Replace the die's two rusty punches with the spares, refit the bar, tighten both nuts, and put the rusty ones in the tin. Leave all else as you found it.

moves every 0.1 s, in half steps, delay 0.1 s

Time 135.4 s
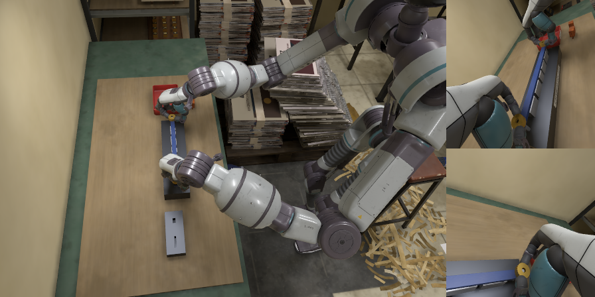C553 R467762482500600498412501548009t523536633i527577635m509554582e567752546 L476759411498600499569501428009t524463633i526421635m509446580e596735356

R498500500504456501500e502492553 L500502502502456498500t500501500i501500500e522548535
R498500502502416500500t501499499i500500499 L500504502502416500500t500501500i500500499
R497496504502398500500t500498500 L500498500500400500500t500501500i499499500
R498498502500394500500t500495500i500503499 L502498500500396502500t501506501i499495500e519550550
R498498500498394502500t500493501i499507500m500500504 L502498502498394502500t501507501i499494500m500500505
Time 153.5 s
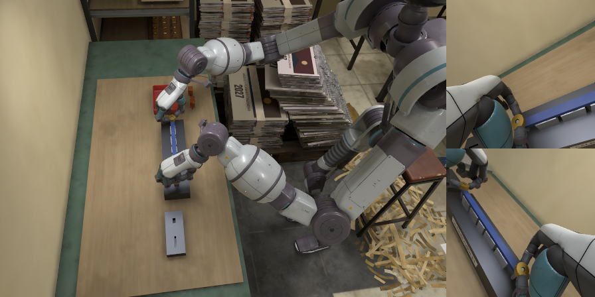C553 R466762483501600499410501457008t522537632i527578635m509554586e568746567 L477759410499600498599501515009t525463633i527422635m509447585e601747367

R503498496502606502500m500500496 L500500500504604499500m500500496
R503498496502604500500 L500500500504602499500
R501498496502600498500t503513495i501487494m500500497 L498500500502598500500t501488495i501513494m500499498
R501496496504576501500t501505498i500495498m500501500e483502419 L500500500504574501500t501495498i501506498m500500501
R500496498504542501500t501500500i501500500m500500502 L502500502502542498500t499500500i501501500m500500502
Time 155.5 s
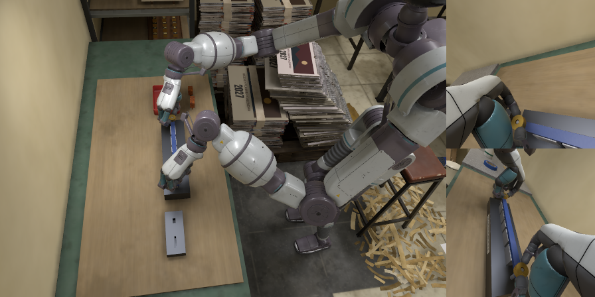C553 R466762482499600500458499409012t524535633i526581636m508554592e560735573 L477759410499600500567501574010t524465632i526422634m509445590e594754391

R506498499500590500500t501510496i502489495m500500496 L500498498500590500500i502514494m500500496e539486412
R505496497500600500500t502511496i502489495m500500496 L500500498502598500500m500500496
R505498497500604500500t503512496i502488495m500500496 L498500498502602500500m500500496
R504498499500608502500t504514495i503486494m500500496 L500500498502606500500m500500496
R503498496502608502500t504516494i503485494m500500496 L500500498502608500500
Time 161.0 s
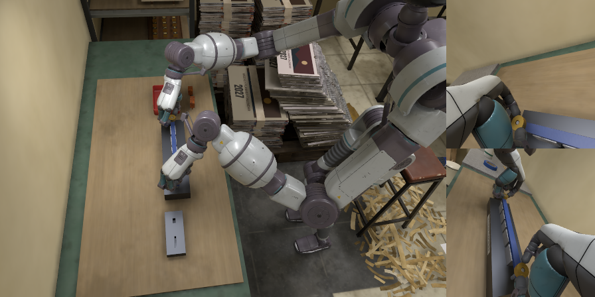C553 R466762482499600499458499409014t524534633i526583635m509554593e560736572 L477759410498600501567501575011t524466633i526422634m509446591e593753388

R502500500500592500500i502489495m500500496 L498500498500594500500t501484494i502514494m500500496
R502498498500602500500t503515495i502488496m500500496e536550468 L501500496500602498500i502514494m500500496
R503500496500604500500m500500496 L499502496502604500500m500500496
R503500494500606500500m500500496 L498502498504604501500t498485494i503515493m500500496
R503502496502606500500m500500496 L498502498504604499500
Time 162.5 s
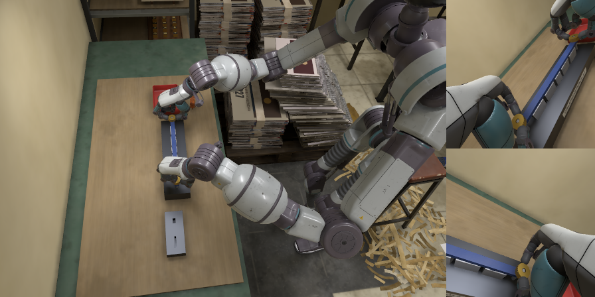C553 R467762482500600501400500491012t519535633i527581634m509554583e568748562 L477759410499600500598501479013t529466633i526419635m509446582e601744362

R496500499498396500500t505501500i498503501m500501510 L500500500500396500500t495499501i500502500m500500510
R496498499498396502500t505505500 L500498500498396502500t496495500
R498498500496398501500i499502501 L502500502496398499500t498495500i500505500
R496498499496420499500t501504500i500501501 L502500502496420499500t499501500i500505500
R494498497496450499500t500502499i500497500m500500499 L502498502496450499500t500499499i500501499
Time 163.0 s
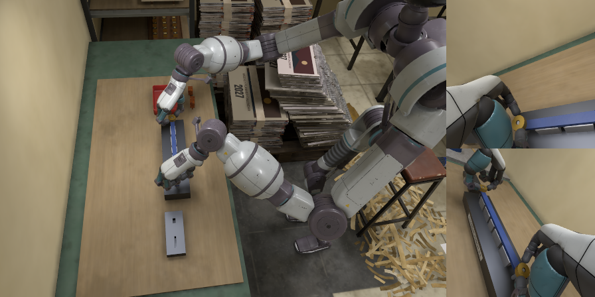C553 R467762482499600501439500421014t524535634i525585635m509554593e563739573 L477759410498600502581500558014t524467633i526419635m509446592e596752380

Rt501507496i502491497m500500496 L503502496496478499500t501494497i501505497m500500497
R501500496t501513494i502485494 L503500496498496500500t502486495i502510495m500501496
R500500498500526498500t501514494i502488495m500500496 L503500496498526500500
R500500498500564498500t501515494i502488496m500500496 L500500498498564498500t501487495i502511495m500500496
R502498498500592500500t502515494m500500496 L498500498500592498500t500487495i502512494m500500496
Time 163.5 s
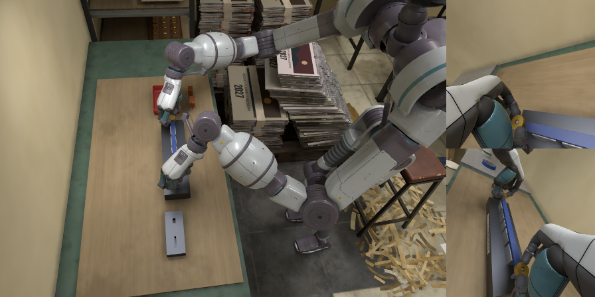C553 R466762482500600500447500415009t524537633i526579633m509555588e562738573 L477759410498600499575501566010t525464632i526422634m509446589e596752381

R502498498500602500500m500500496 L498500498502602500500t500485495i503515494m500500496e538474403
R500500498500604500500i502488495m500500496e526552446 L498500498502604500500m500500496
R503500494500606500500m500500496 L499502496502604500500t497484494i503516493m500500496
R503500493502606500500 L500504492504604501500
R504500491502604500500m500500497 L498504489504604501500m500499497
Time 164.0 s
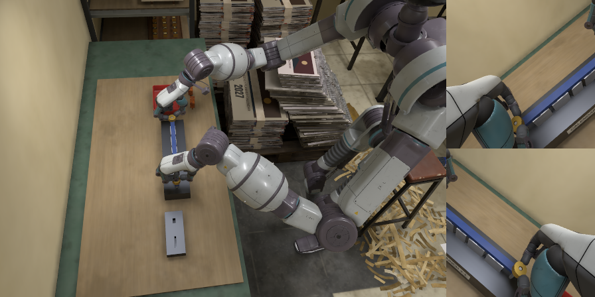C553 R466762484501600498401501489006t519539632i527577633m509555582e568749560 L477759412499600498598500482008t529462633i527423635m509446582e601742361

R502500488504602501500t506512494i501492496m500501497 L496502487504602499500t496488495i502513494
R503498484504582501500t504506498i500497499m500500499e483506407 L498504491504582499500t495495498i502508497m500500499
R501498484504552501500t502499501i500502501m500500502 L499504494504552499500t494503500i501503499m500501502
R499496486504524501500t504497501i500503501 L501504496502528498500t494504500i501503499m500501502
Rt505497501 Lt494502499i501503498
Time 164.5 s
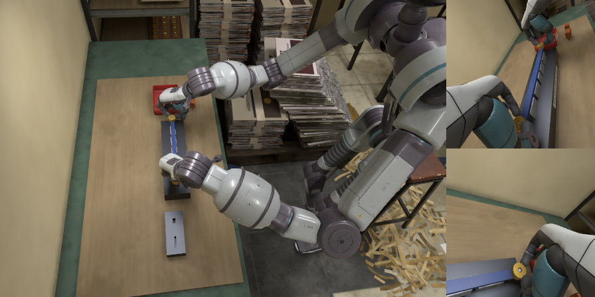C553 R468762484500600498414501552004t514541632i527575633m509555580e567752544 L476758411498600500568501427009t537462634i525418637m509446580e596734356

Rt504499500i500501500 Lt496501499i501503498
Rt503498500i500501500 Li501502498
Rt503494501i499505500m500500501 Lt497505501i501498498m500500501
Rt507492501i499507500m500499506 Lt494507501i500497497m500500506
Rt508493501i499506501m500500507 Lt492508501i500497498m500500508
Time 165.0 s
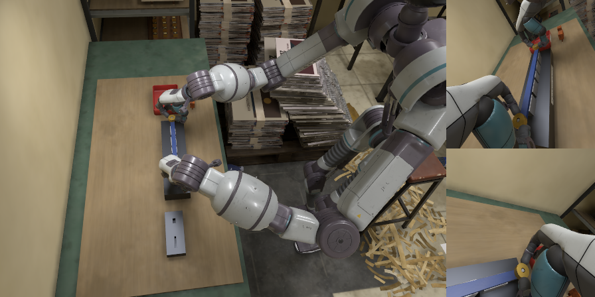C553 R467762482500600499416500554012t517535633i527580634m509555582e566752542 L476759410499600500565501424014t531466633i525417636m509446582e595734356

R500500500500496500500t505498499i499503501m500500507 L502500502500496500500t495503500i500498499m500500508e502510509
R500500500500464500500t502501499m500500506 L502500502500466500500t498499499i500499500m500499505e519542528
R500500502500428502500t500502499 L502500502500428500500t500497499i500500501e536560535
R499500504500404502500 L502500502500404500500m500499502
R499496504500396502500 L502496502500396502500
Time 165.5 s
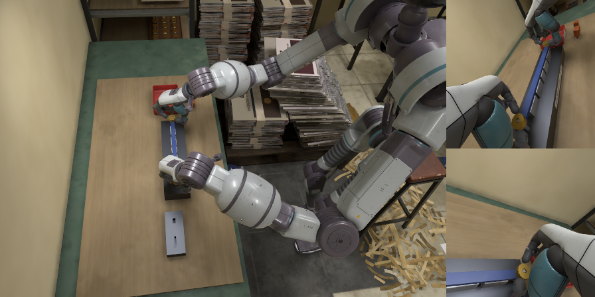C553 R467762482500600500405500532020t524530633i525586635m509554592e567751549 L476760410500600500581501441020t524470633i526413635m509446592e598741361

R498498502498394502500 L502500500500396502500
R496500499498394500500 L500502498498396502500
R496500499496396499500t500502500i500498500 L498500498498396500500t500499500i500503500
R496498499496400499500t500504500i501496500 L500498500498398500500t500496500i500505500
R498500502496404499500t500504500 L502500502496404499500i500505500
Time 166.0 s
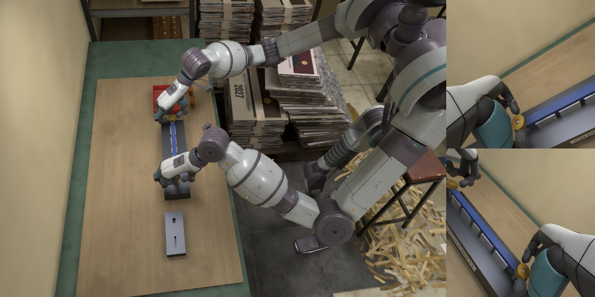C553 R467762482500600501418501443019t524531633i525586635m509554592e566742571 L477759410499600502595500530019t524469633i526414635m509445593e600752376

R496498499496428501500t500503500i501496500 L502498500496428501500t500496500i501505500
R496498497496458501500t500502500i500496500 L502498500496458501500t500502500i500502500
Rt500502500i500501500 L503500496496482499500t501498498i501503498m500500499
R501498496500500498500t500500499i500499500 L503500496498498498500t501490496i501509495m500500496
R500500498500534498500t501508496i502491496m500500497e521532484 L500500498498534498500t502482493i503516492
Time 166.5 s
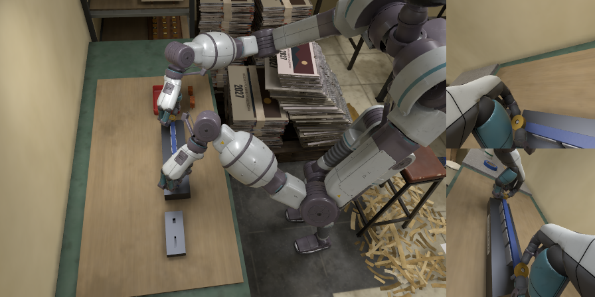C553 R466762481499600499458499409012t524535633i526581635m509554592e560735573 L477759410498600500566501575013t524467633i526421634m509445592e594754390

R500502500498572498500t502517492i503483492m500499496e541556475 L498500500498572500500t502480492i503518491m500500496
R504502501498594498500t502520491i503482491 L500500498500594500500t502480492i504520491m500500496
R502498500500602500500m500500496 L500500498502602500500t501479491m500500496
R502500500502606500500t506521491i503481491m500500496 L498502500502606500500t499480491i504521490m500500496
R502500498502608500500m500500496 L498502502502608500500m500500496
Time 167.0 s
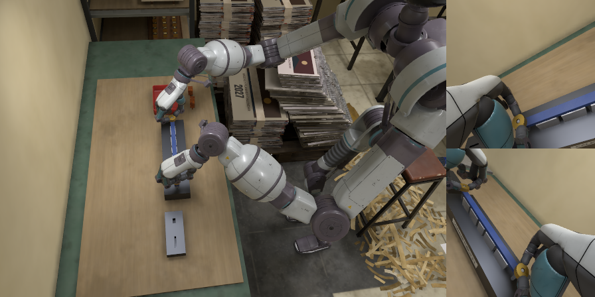C553 R466762482501600499414500448008t520536632i527577633m509554588e567745568 L477759410499600499597501524010t528464633i528422635m509445586e600751375

R505500495502610500500t508521491i503482492m500500496 L498502498504608501500t498482491i502520489m500500496
R504500491502608500500t509520491i503484492m500500496 L499502494504606499500t497483492i503518490m500500496
R504500489504602501500t506514494i502489495m500500498 L497502493504600499500t497488495i503514493m500500498
R503500486504572501500t504504498i501497498m500500501 L497504495504572499500t497496498i501506497m500500501
R501500484504534501500t503498500i500502500m500500503 L500504500504536499500t496500500i500502499m500500503
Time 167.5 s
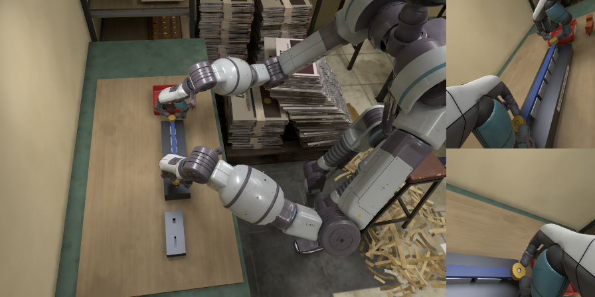C553 R467762484500600498411501545003t514540631i527573633m509554582e569754542 L476758410498600499573501432010t534463633i526419637m509445580e596737359

R499500486504476501500t505496501i500503501 L502506502502480498500t494501500m500500502
R498500489504428501500i499502500 L502506502500432498500t498501500i501502499
R498500498504404503500t504498500i500500499e505484603 L504504503500406500500t499501500i500500499
R498498502500398502500t502497500i500501499 L501500504500398502500t500504500i500498499
R496498501498394502500t502493501i499505500m500500502 L502500502500396502500t499507502i499494499m500500503e510552563
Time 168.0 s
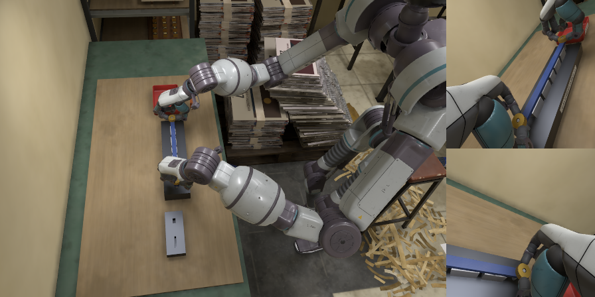C553 R467762482500600500401500512010t518535632i526579634m509554585e569753552 L476759410500600500591500459013t529465633i526419636m509445583e600742360

R496498499498392500500t504493501i499507501m500500505 L500500500500392502500t497506500i499494499m500501506
R498498500498392500500t506503501i500503502m500501508 L502500500500392500500t496495500i501505500m499500510
R498498502496396499500t504510500i499501501 L502500500498394500500t497492499i501506500
R496498501496406501500t502512500i500501501 L500500500496404499500t498489499i501509500
R496500499496434499500t501503498i501495498m499500500 L502500500496434499500t499502499i500504500m500500501e467502559
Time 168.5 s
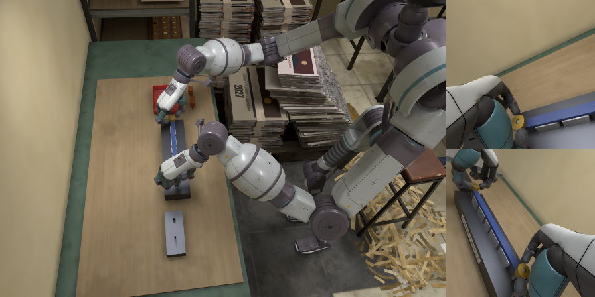C553 R467762482499600501439500421013t524535634i525584635m509554593e563739572 L477759410499600502582500557013t524466634i526420635m508445592e596754385

R496500497496466499500t501509495i502487495m500500496 L500498500496464499500t501499498i500504498
Rt502516491i504479490 L501500496t502491495i502512494m500500496
R501498496500508498500t501518492i503482492m500500496 L502502498498508500500t502485494i503514492m500501496
R500498498500546498500t502521491i503482492m500500496 L502500498498546500500t502490497i502509496m500500496
R502498500500580498500m500500496 L500500498500580500500t501488496i502511495m500500496
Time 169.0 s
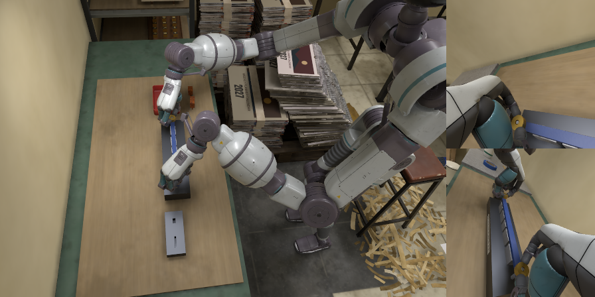C553 R466762482499600500456499410009t525537632i527579633m509555589e561737572 L477759410499600500568501573010t525465632i526423634m508446590e594753388

R502500500500598500500m500500496e539548479 L500500498500598500500t500486495i502514494m501500496e542482406
R500500500500604500500m500500496 L500502498502602500500t499484494i503516492m501500496
R503500496500606500500m500500496 L500502500504604501500t499482493i504518491m500500496
R503500496500606500500 L500502502504606501500t499481491i504521489m500500496
R503500494502606500500t508519490m500500497 L498500498504604501500t499480491i503521488m500500496
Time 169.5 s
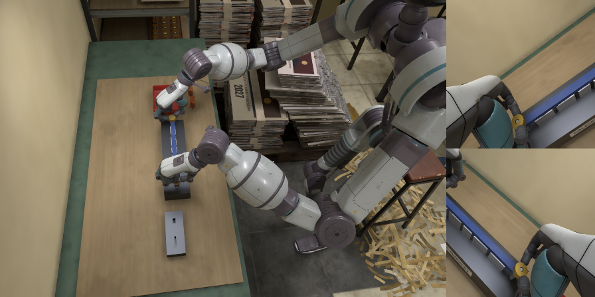C553 R466762483501600499405500470007t518538633i526577634m509555582e569748565 L477759410499600498600501500009t527463633i527422635m509446584e601748368

R504500491502604500500 L498500491504602501500t500480491i503522488
R503500486504596501500t506513494i502489495m500501499 L499500496504594499500t497485494i502517492
R503498486504566501500t505503499i501498499m500500501 L504502509505570497500t497494497i494510495m500500501
Rt505498501i500502501 L503504507502532498500t497499498i498504497m500500502
R500498488504472503500t506497502i500503501e497494528 L503504505500476498500i500503497
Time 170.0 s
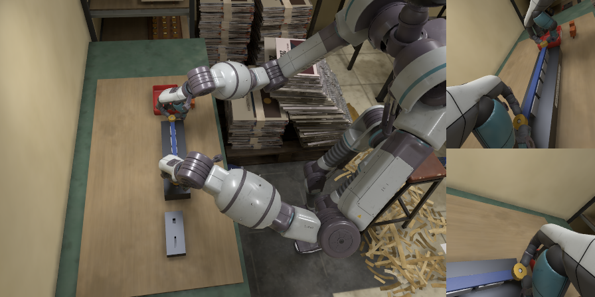C553 R467762484500600498413501549003t512541631i527573632m509555580e569754542 L476759410498600500571501429011t531464634i527419638m509446580e596736358

R498498489504426503500t505498501i499503500e503490580 L504504503500430498500t496499499i500502498
R497498495502404502500t504498500e505482601 L504502501502408500500t498500500e532546524
R496498499500400500500t503496499i500501499 L502498502502402500500t499503500i499498499
R496498501498400500500t505493500i499505500m500499504 L500500500500400500500t498506500i499494499m500500504
R496498499498398502500t506493500i499507501m500500507 L500500498498396500500t497507500i499493499m500500507
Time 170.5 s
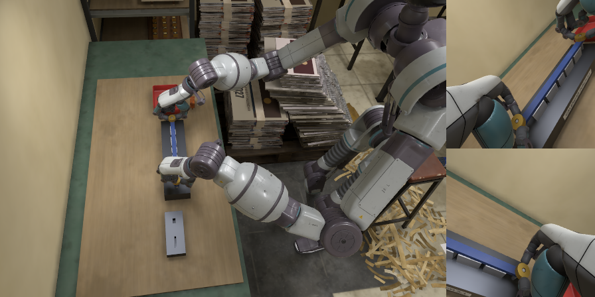C553 R467762482500600501400500493011t517535633i526580634m509555581e569750559 L477759410499600501597501477013t528466633i526420636m509446582e601744362

R498500498498396502500t506503501i499503502m500500511 L500500500498396502500t497497500i501504500m499500510
R498500500498398500500t504509500i500501501 L502498502498396502500t498491500i501505500
R498498502496404499500t501509500i500500501 L502500502498404502500t499489500i501509500m500500504
R496498501496432499500t501505497i502492497m500500499 L502500500496430499500t500499500i500504500
R494498499496464499500t500513493i503484493m500500496 L500500498496462499500t501500499i500502499
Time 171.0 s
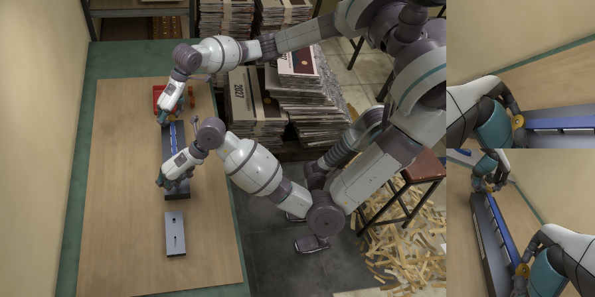C553 R467762481499600501444500417013t526535634i526584635m509554592e563738572 L477759410498600502578500563011t523465634i526420635m508446592e596753383

Rt502518491i504479490 Lt502491496i502510495m500500497
R499498496498504498500t501517492i503483492m500500496 L502500498498504500500t502482492i503517491m500501496
R500498498500542498500t501520491i503482492m500500496 L502500498498542500500t502486494i502512494e519494453
R502500500500578498500m500500496 L500500498500578500500t501488496i502511496m500500496
R502500500500598500500m500500496e537546485 L500500498500596500500t501487495i503513495m500500496
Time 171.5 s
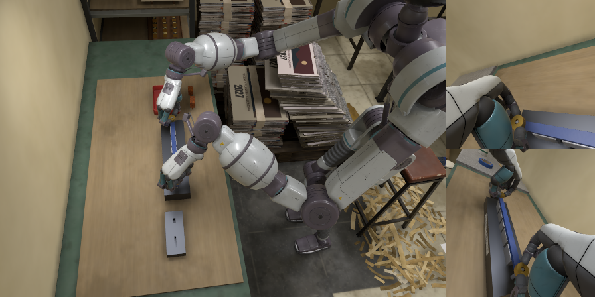C553 R466762482500600500448500414009t524537632i527579634m509554587e562737572 L477759410499600500575501567010t525464633i526422634m509447589e595753385

R500500500500602500500m500500496 L500500498502602500500t499485494i503516493m500500496
R500502500500606500500 L498502500502604498500t499483492i503519490m500500496
R502502498500606500500t508520491m500500496 L498502500504606499500t499481491i503521489m500500496
R503502494502606500500 L499500496504604501500t499480491i504521488m500500496
R504500491502604500500t507519491m500501498 L498500491504602501500m500499497
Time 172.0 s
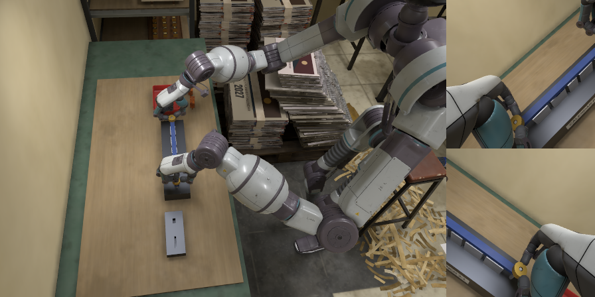C553 R466762483501600498401500486007t519538632i527577634m509555581e569749563 L477759411500600498599500483008t526463632i526423635m509446583e601745363

R502500488504598501500t506514494i502488494 L497500493504596501500t497484493i503517491
R503500486504570501500t504504498i500497498m500500501 L498500500504570499500t497494498i501508497m500500501
R503500486504540501500t505498501i500502501 L500502502504540499500t495500499i500503499m500501502
R500498488502518500500t506497501i500503501 L501502504503520496500t496500499i501503498
R500498490t506497501i500502501 Lt495501499i501502498
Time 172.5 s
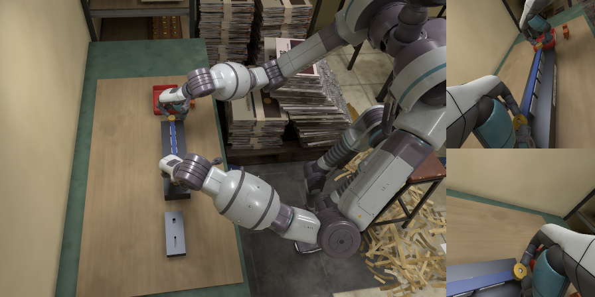C553 R467762483500600498415501552005t513539631i527575633m509555580e568753542 L476759410497600500567502426010t532463634i526419637m509446581e596735357

Ri500501500
Rt503497500i500502499 Lt497503499i500501498
Rt504493502i499506500m500499504 Lt498507501i500496498m500500503
Rt506493501i498507500m500500507 Lt497508502m500500507
Rt506495500i499506501m500499509 Lt498504500i500496498m500500508
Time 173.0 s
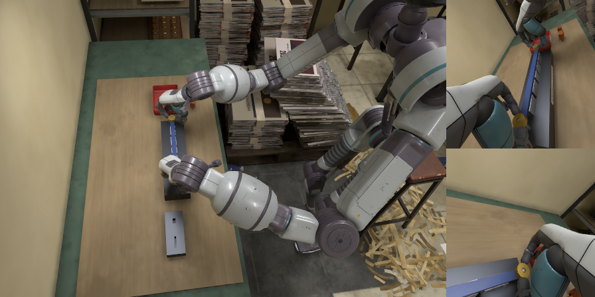C553 R467762482500600499416501554014t519533633i527581634m509554581e567753540 L476759410499600500565501424015t527467633i525417636m509447583e595735357

Rt502500500i499502502m500500506 L502500502t498499500m500499507
Rt501498506i499506510
Rt500484517i497521518m500501502 Lm500499502
Rt501470519i497535517m500500503 Li500500501
Rt501463512i498531509m500500503 Li500501501m500500501
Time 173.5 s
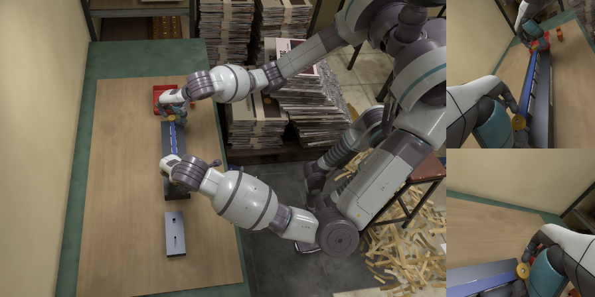C553 R467762482500600499416500555028t524525641i524594645m509554590e567753540 L476759410499600500564501423020t524470634i525413634m509446592e595735357

Rt499474503i500521500
Rt497487499i500509498
Rt497494499 Li500501500
hold
R500498500t499503501i500497501 L500496500
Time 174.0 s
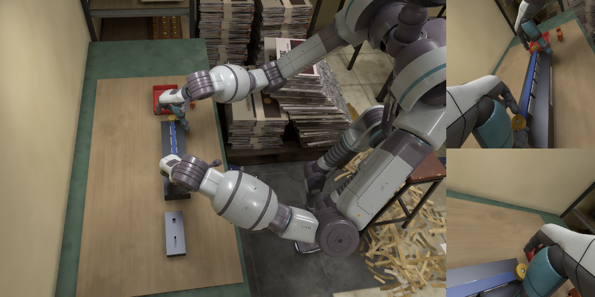C553 R467762482500600499416500555084t522487652i522629653m509554593e567753540 L476759410499600501564501423019t524469634i525413635m509446593e595735357

R500486500t500507501i500493502 L500486500i500501501
R500468502t500511501i500490502 L500470500
R502444502t500511500i500489500e477478502 L500450500i500501500
R505434507500498500500t500511500i500489500e476478508 L502440498500498500500t500503500i500498500
R508440520493494503500t500510500i500490500e492490523 L509440498504492499500t500506499i499494499
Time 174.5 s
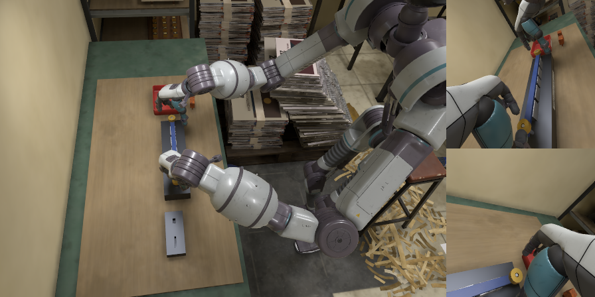C553 R467753482499600499416500555065t522499653i522616655m509554593e565751540 L476751410498600500564501423019t524469634i525415636m509446593e594733356

R516462536485488503500t500511500i500490500 L517454495509486496500t499509504i498491504
R521480549478482506500t500511500i500489500 L524464492515478495500t497509508i498491508
R524490555474478507500t500511500i500489500 L528474491520470493500i498493509
R527500560472476507500t500510500i500489500 L532486490520468492500i499496505
R527500562470476509500t499510500i500489500 L533484488520468492500t498502503
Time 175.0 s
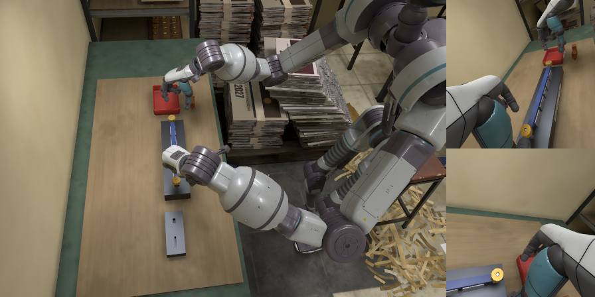C553 R472746492496598482409504542041t522515653i522600655m509554593e570753551 L482742409501599512577507437036t522480641i523402644m509446593e597733353

R525500562470476509500t499509500i500489500 L533484488520468492500
R527504562472476509500t500509500i501489500 L535488488522468492500t501501501
R527502562472478509500t500509500i500494500 L534486490522470494500
R525504562470478507500t500508500i500495500 L535486488520470493500
R523504559470476507500t501505499i501492499m500500499 L535486488520468492500
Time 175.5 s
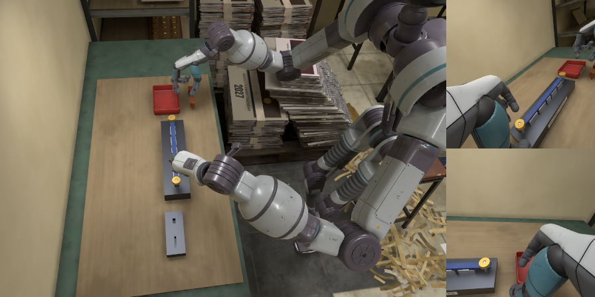C553 R479746507495590457402504520020t521529653i522585655m509554593e589760569 L491737407502595531592511463038t522482643i522402645m509446593e610739349

R522512555472478509500t500499500i500499500m500500501 L534488490520468492500
R519524548476482508500t500501500i500499500 L534488490520468492500
R513538537483486505500t500508498i501493498m500500499 L534486490520470492500
R508558522489492502500t500500501i500501500m500500499 L534486490520470492500
R502570509t500500501m500501500 L535488488520468492500e547528509
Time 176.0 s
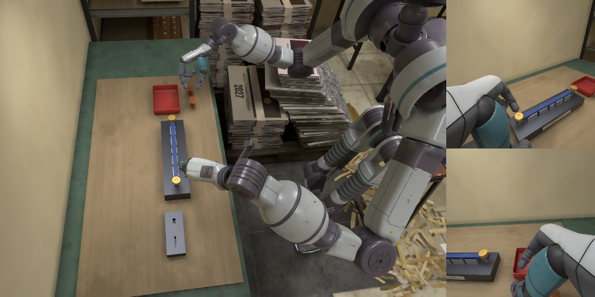C553 R484751519499579439400501503010t522535652i523578654m509554592e606763579 L500733405497588548599507493038t522482643i522402645m509446593e622744348

R502558500t500497501i499505501m500500501 L535488488520468493500
R500534500m500500501 L534488490520470493500
R500514500 L527490495515476495500
L519494495511484496500
hold
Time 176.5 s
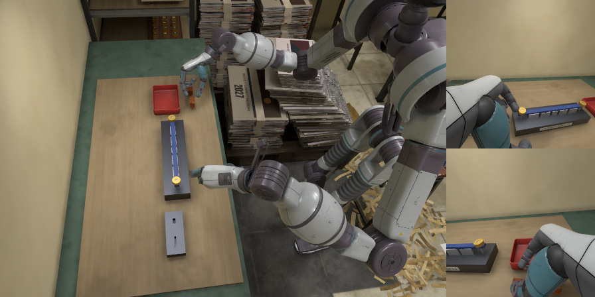C553 R484761519499579438400501503015t521533653i523583655m509554593e612766578 L508730403487579560598501519038t522482643i522402645m509446593e634751350

L502500500
L500500502500500498500
L500500500
hold
R500504500
R500512500
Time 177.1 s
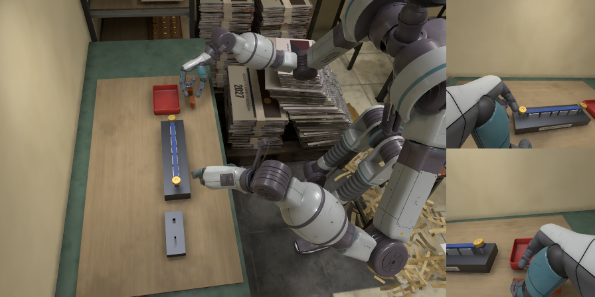C553 R484761519499579438400501503015t521533653i523583655m509554593e612766578 L508730403487578561598500521038t522482643i522402645m509446593e635751350

R500524500t500503500i500498500
R500538500t500506500i500496500
R500544498
R500538498t500505500i501496500
R500524500500502500500t500499500i501496500
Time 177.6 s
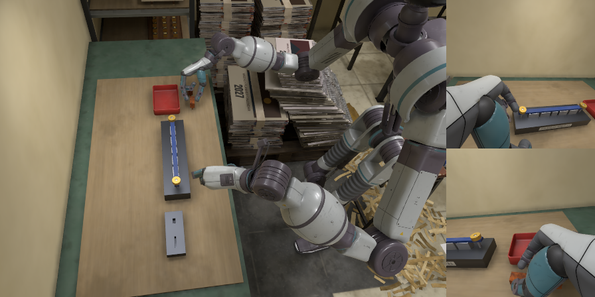C553 R484769519499579438400501503009t522538653i523579655m509554593e615767577 L508730403487578561598499521038t522482643i522402645m509446593e635751350

R500512500t500502499i500498499
Rt501509497i501492497m500500497
Rt502517495i502487496m500499496
Rt501517495i502486496
Ri502486496m500500496
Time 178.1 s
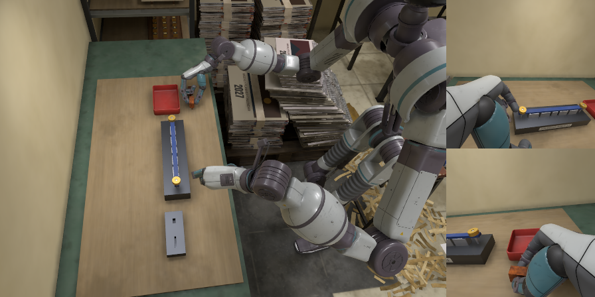C553 R484772519499579438400501503004t522540652i524576654m509554591e616768577 L508730403487578561598500521038t522482643i522402645m509446593e635751350

Rm500500496
R500496500m500500496
R500484500t502515496m500500496
R498464500
R493436503t503515495m500500496
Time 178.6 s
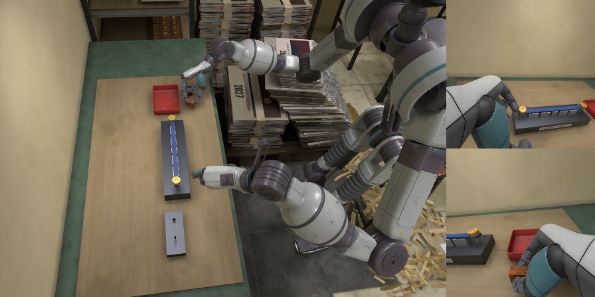C553 R484771519499579438400501503003t520541652i524576654m509554585e616768577 L508730403487578561598499521038t522482643i522402645m509446593e635751350

R480424510500498500500
R446438527500496500500m500500497
R413466539500494500500
R398488546500492500500m500501498
R400504544500492500500
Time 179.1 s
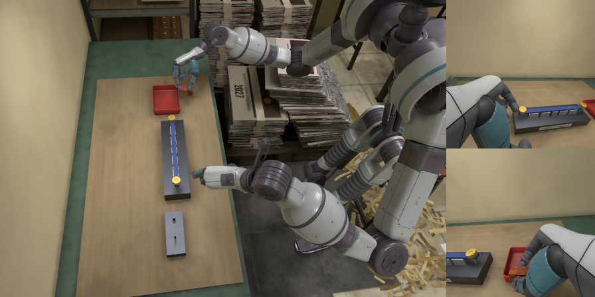C553 R474757523500579438400501501003t521541652i524576654m509554580e602761580 L509730403487578561598500521038t522482643i522402645m509446593e635751350

R415528539
R438552527500498502500
R469562514
R491554504
R500540500
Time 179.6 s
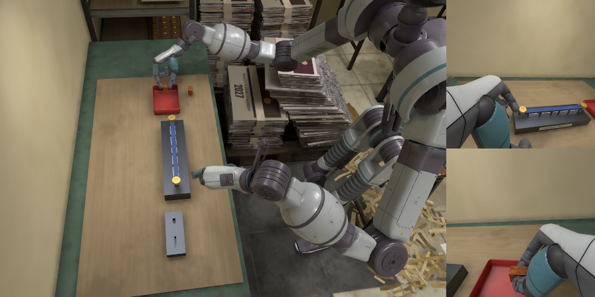C553 R455765532503578438400501496003t521541652i524576654m509555579e588755579 L508730403487579561598499521038t522482643i522402645m509446593e635751350

R502524500502500500500
R500510500
hold
hold
Rt504515496m500501499
